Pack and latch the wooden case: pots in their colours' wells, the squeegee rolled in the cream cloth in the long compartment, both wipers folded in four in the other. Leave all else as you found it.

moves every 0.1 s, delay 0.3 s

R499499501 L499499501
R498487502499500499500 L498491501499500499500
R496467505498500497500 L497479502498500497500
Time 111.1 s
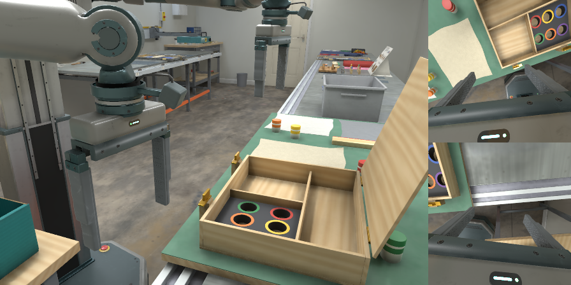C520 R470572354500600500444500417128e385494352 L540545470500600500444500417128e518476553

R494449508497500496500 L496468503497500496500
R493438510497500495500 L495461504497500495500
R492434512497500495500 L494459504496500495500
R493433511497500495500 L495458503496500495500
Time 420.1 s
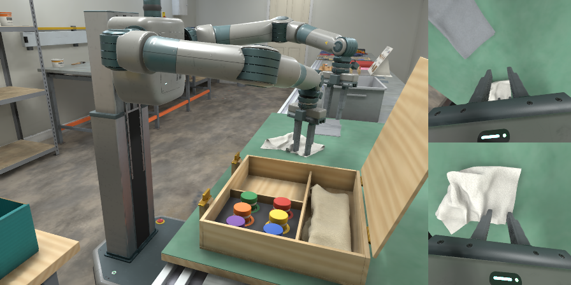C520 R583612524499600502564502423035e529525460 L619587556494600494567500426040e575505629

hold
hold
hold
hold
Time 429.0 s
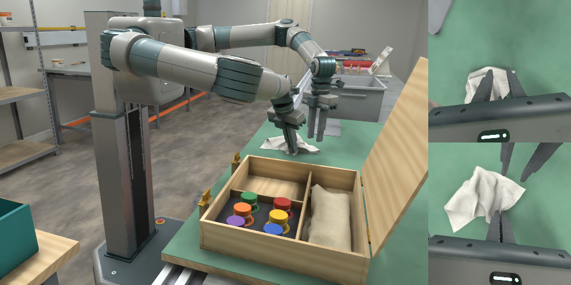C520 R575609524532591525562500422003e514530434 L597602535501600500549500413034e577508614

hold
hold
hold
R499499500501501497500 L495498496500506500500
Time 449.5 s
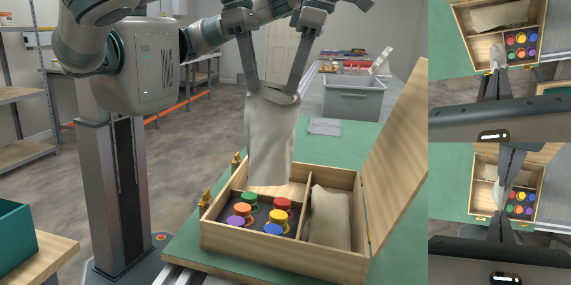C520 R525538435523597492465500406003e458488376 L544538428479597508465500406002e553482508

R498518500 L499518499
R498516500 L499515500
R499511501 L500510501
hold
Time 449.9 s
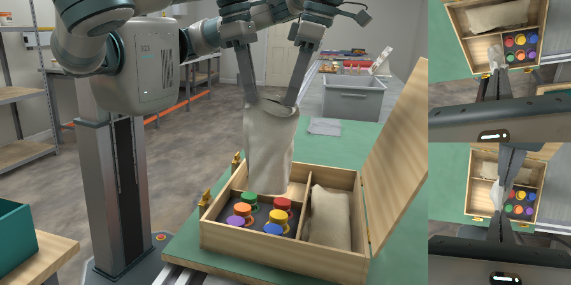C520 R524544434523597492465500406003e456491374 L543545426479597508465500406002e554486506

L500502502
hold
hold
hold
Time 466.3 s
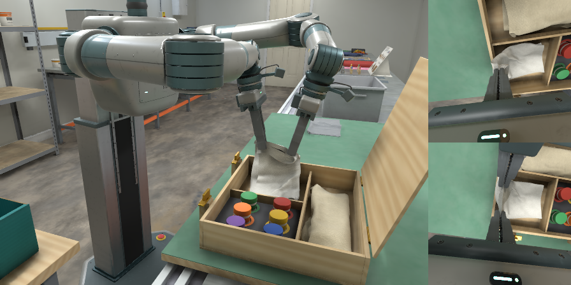C520 R537586467523597493466501406003e489517393 L556587460479597509466502406002e576504536

R492508480502498499500 L493507481502498499500
R492509481502498499500 L493508482502498499500
R492510481502498499500 L494509483502498499500
R492510482502497499500 L494509484502498499500
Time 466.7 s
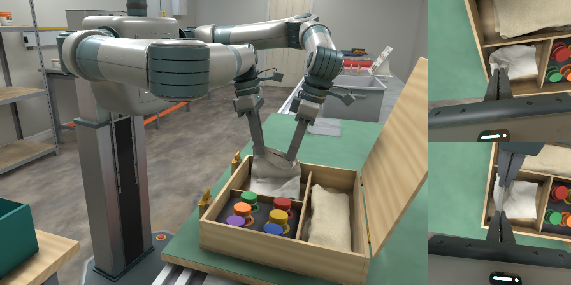C520 R535588461524597495467503406003e483519386 L554589454480597511467504406002e573506529

R493511482503497499500 L494510484502497499500
R493512482503497499500 L494511485502497499500
R493513483503497499500 L494512485503497498500
R493514484503497499500 L494513486503497498500
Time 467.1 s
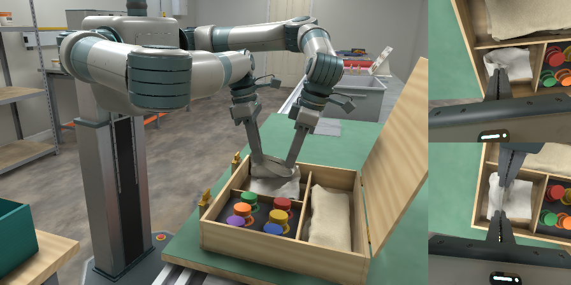C520 R533591454525597498470506405003e475522381 L552592448480597513470506405002e570508522

R493514484503497499500 L495514486503497498500
R494515484503497499500 L495514487503497499500
R494516485503497499500 L495515487503497499500
R495516486503497499500 L495514488503497499500
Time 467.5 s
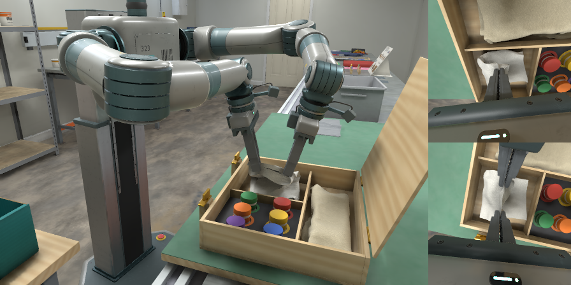C520 R531595449526597502473509404003e467526376 L551596443481597515473510404002e567511515

R494517487503497500500 L496515489502497499500
R494517488502497500500 L496515490501497499500
R495515490 L497514492
R496512493500498500500e490505496 L497511494500498499500
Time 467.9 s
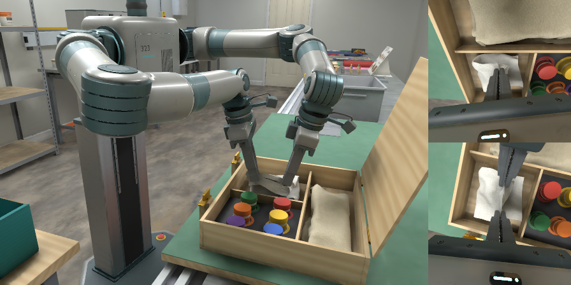C520 R530601444527596506476513404003e460530372 L549601439481597518476513404002e563515509

R498507496e495502498
Re498500499 L499503499500499500500
hold
hold
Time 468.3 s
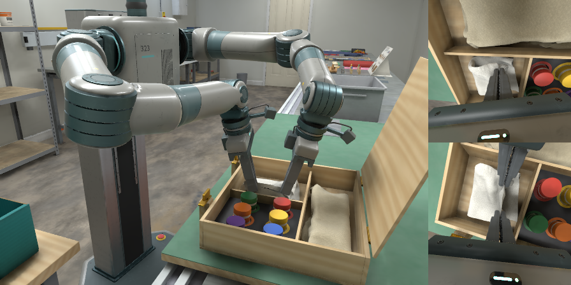C520 R528606440527596508479514403003e456532371 L548605436481596518479514403002e561518506

hold
R501500501499500500500 L501500501499500500500
R502500500498500500510 L503500500498500500510
R502500498496500501508 L503500498496500501509
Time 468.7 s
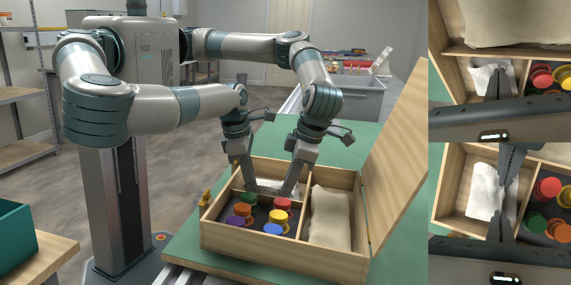C520 R528606440527596508479514403003e456532371 L548606436481596518479514403002e561518506

R502499496495500501508 L502499497495500501516
R500499495495500501500 L499499495495500501500
R498498494496500501500 L498497495496500501503e501499501
R498495496 L497495496
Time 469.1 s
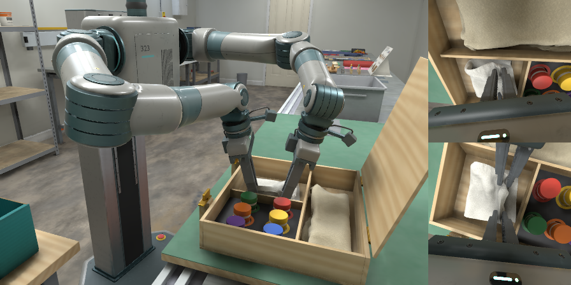C520 R529606439526596505479511403020e458531371 L549606435480597515479511403019e562519507

R498492497 L498492497
R498489498 L498489498499500500500
R499486498 L499486498
R498482497 L498482497
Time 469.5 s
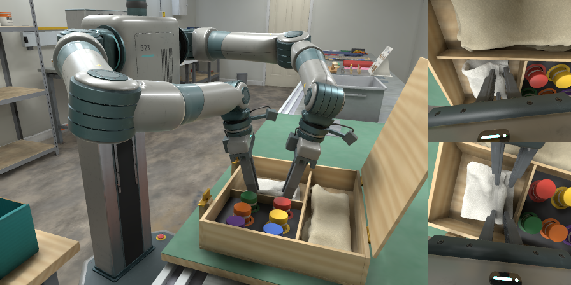C520 R529606437525597502479508402021e458530371 L549605433479597512479508403022e562518508

R497480495500500500504 L497480495500500500503
R496478491 L495478492
R495476489499500500504 L495476490500500500503
R496472492 L495472492499500500500
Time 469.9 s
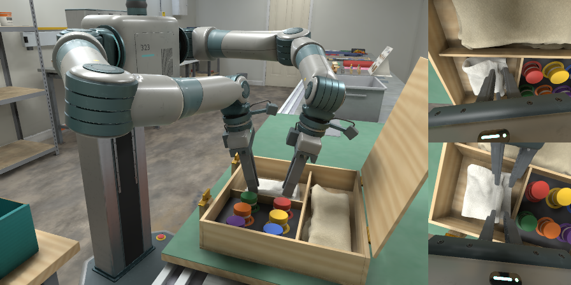C520 R528601436525597502479507402025e457527371 L548600432479597512479507402025e562515507

R497467497498500500503 L497467497498500500504
R499462507497500501500 L500462507497500501500
R503458517496500501504 L503458517496500501504
R506457527495500501500e532468515 L506457528496500501500
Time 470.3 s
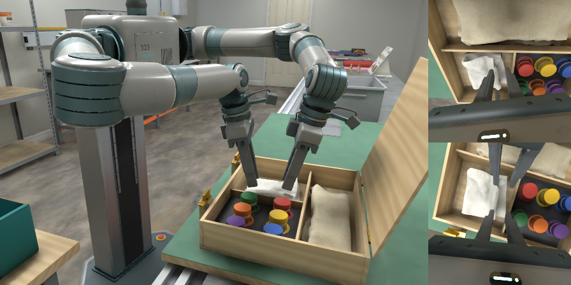C520 R527593433525597501479507402032e454522369 L547593429479597511479507402032e560511506

R509459535495500501500 L509458535495500501500e523473543
R510464539496500501500 L510464539e521475544
R510471538 L510470538
R507481528 L507481529
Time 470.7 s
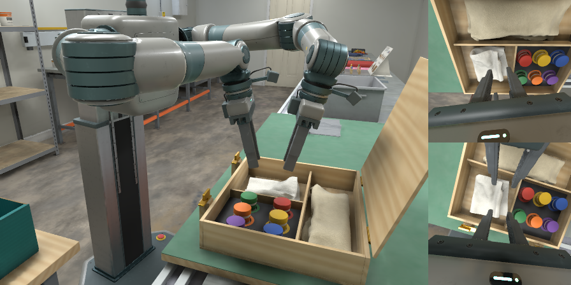C520 R528581439525597497479502402036e462513373 L549580435479598507479502402036e566503515

R504489517500500500503 L503489517500500501503
hold
hold
L499499501
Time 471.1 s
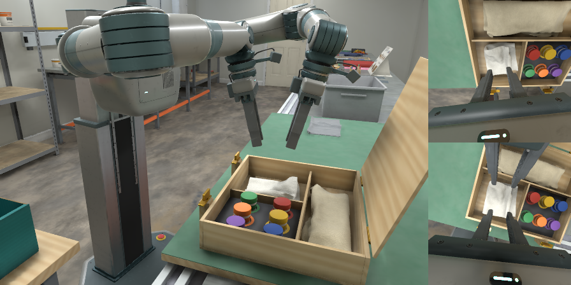C520 R531573449524597495479500402038e472507379 L551573445478598505479500402039e570497526

hold
hold
hold
hold
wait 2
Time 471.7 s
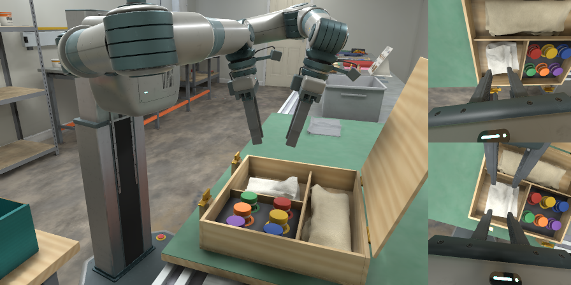C520 R531573449524597495479500402039e472507380 L551573445478597505479500402039e570497527

L500499502
R500500502 L500499503
hold
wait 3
R500504499500500500496 L503497507
